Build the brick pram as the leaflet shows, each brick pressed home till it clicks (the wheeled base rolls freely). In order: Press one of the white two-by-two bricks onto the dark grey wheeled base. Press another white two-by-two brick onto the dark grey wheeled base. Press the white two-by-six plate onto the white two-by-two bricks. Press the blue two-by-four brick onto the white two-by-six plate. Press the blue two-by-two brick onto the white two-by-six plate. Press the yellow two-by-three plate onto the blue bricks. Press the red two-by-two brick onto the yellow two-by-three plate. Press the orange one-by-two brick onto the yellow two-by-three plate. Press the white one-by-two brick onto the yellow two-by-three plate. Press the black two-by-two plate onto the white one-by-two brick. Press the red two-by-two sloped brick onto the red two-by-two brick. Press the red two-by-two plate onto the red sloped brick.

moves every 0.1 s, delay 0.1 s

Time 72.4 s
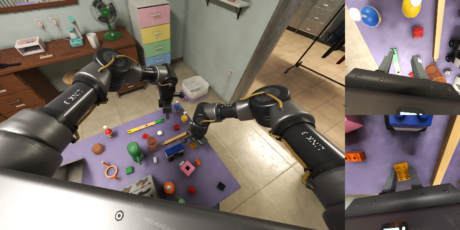C553 R533687334500600500434500575031e575578315 L493663373500600500506500400046e453563338

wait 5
R500488500
R499474500
R496461498499502500500
R492456493499503500500
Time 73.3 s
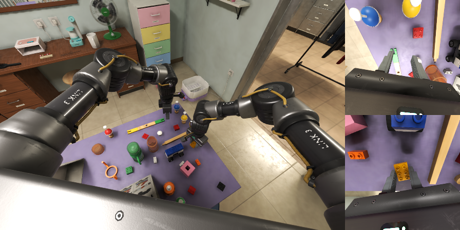C553 R533680334500600501434500575031e577571316 L493663373500600500506500400046e453563338

R483456486500505500500
R473463480500508500500
R463473478499510500500
R455482479499510500500
